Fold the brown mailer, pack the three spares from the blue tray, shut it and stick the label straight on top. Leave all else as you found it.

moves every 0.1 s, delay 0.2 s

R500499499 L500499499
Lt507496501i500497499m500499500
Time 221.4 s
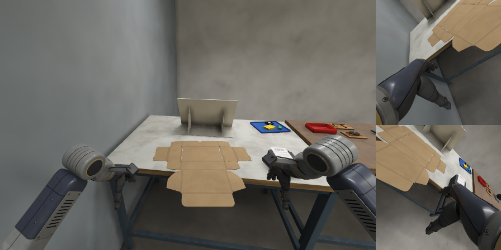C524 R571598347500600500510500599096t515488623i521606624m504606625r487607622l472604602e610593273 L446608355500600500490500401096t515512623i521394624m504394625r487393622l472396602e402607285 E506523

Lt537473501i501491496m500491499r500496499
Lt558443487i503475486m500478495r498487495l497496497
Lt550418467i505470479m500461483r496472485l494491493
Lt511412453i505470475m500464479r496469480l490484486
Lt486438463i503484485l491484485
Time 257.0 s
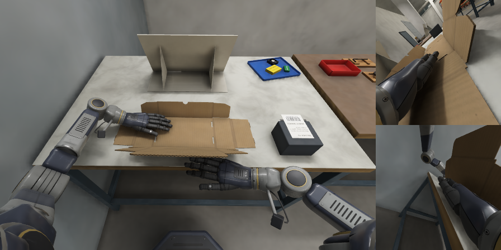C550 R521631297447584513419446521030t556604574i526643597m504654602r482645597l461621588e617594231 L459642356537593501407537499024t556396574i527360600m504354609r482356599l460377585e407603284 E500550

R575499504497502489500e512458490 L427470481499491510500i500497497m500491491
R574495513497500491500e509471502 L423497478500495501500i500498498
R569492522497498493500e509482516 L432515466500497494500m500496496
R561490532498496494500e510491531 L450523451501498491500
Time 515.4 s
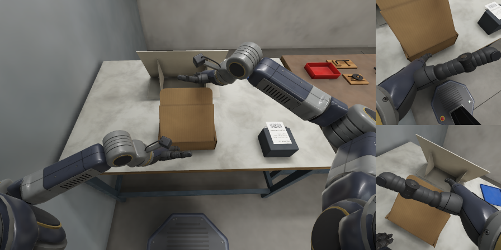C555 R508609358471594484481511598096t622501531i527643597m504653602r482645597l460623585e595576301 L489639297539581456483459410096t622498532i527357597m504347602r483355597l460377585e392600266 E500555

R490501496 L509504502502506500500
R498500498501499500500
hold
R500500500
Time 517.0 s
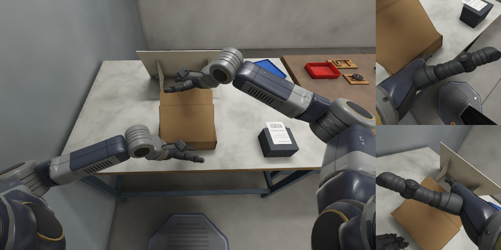C555 R499611356477596486463505593096t622501531i527643597m504653602r482645597l460623585e590576304 L497644300529583452464463414096t622498532i527357597m504347602r483355597l460377585e398601276 E500555

R502510495497500500500 L500500507
R501510498494500500500 L500500506
R501509503489500500500
R500507506486500499500
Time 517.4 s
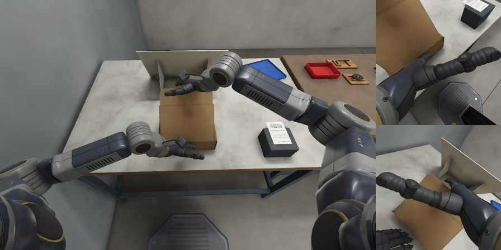C555 R499615355477596483463508593096t622501531i527643597m504653602r482645597l460623585e590578303 L497644303529583452464463414096t622498532i527357597m504347602r483355597l460377585e399600277 E500555

R500507506485500499500
R500509504484500499500l500499501
R500513501484500500500l500498502
R500513494486500500500l500498503e487500506 Lm500499499
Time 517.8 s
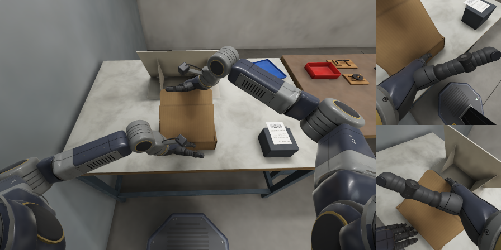C555 R499619357478591465463526589096t622501531i527643596m504653602r482645597l460623584e585578307 L497644304529583452465463414096t622498532i527357597m504347602r483355597l460377585e399600277 E500555

R500511484488500500500i501499502l501497504 Lm500497497r500501502
R500511476489500500500i501497505 Lm499494493r499502503
R499515472490500500500r500500501l501495506 Lm498490488
R499518471491500500500i501493508l500495506 Lm497488487r498494494l499499498
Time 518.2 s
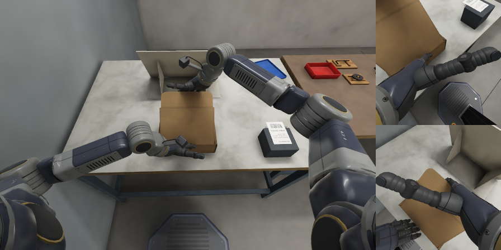C555 R500622356479583448464542583096t622501531i526645595m504653602r482645597l460625583e580577309 L497644303529582451464462415096t622498532i527357597m505352607r483360602l460377585e399600277 E500555

R500515476493500500500 Lm496489487r498491490
R501510482494500500500i500499501r500500499l499500500 Lm496489486r500495494l500500499
Ri498503496r500501498l498504496 Lr501499498l500500501
Ri497504494r500503497l498506493 Lm500492489
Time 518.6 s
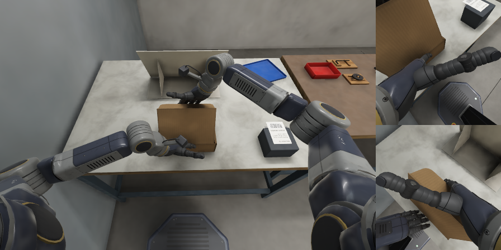C555 R500627346479577439464552578096t622501531i528640601m504653602r482645598l461620589e581582307 L497644303529582451464462415096t622498532i527357597m504348604r482356599l460377584e399600277 E500555

R500500498i497504494r500504494l499505494 Lm502496493r501501501
Ri499503496r500504494l501503495 Lm505496494
Ri501500500r500501498l502503495 Lm507498496r500500501l500500499
R500499499497501498500i502498503r500498502l502503495 L499499500m507502501
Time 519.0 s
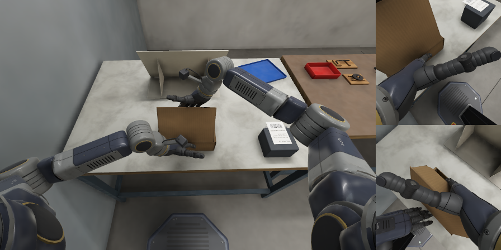C555 R500628344479575437464554576096t622501531i525644595m504653602r482646596l459625582e581583306 L497644303529582451464462415096t622498532i527357597m502343598r483355597l460377585e399600277 E500555

R501498500492503495500r500497504 L498499500501502500500m506504505l501500500
R501497501489504493500l499503495 L496499499501503500500m501506508l500500501
R501498502488504493500i500499501l497502495 L495500499501503500500m495504506l500500501
R499501503489504493500i500499502l495502495 L496500499m492502503r500499499
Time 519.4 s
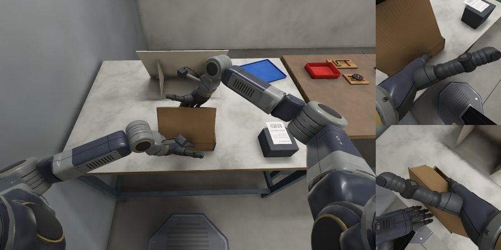C555 R500627344481571432469561572096t622501531i527644596m504653602r482646596l461627580e577580309 L496644304528583451463463415096t622498532i527357597m510347602r483355598l460377585e398600277 E500555

R497506503490502493500i500498502l495501497 Lm495498498r499497495l500499499
R497509503492501494500i500498503l496501498 Lm499497497r498496494l500499498
R498509503495500497500l499501499
R500507504i500501500l503499502 Lm501499498r498496494l500499498
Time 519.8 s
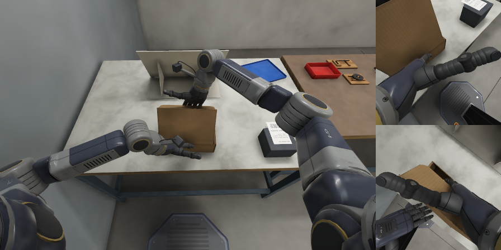C555 R500628345484562423478574564096t622501531i527643597m504653602r482645597l457628578e570578312 L495644303527583451461463416096t622498532i527357597m503349605r483355598l460377585e397599276 E500555

R501504506i500501498l505497506 Lm501497495r498496494l499497496
R501501505500500500500l503498504 Lm501496495
R500500502i500504495 Lm500498498
Ri500504494l500499501 Lr499496494l500500499
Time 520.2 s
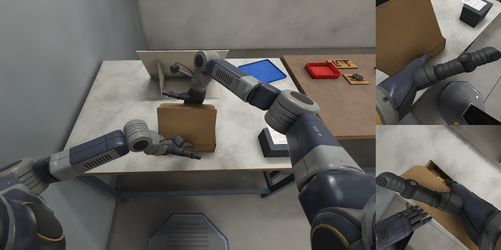C555 R499631348486558420480578560096t622501531i527642599m504653602r482645597l459626581e563577314 L495644303527583451461463416096t622498532i527357597m504347602r482355598l460376584e397599277 E500555

Ri500504494 Lr500496494
Ri500499500l500498502 Lm499500499r501496494
Ri500499502l500498502 L499492498m498500499r502496494l500498497
L498480495501500500500r503496494
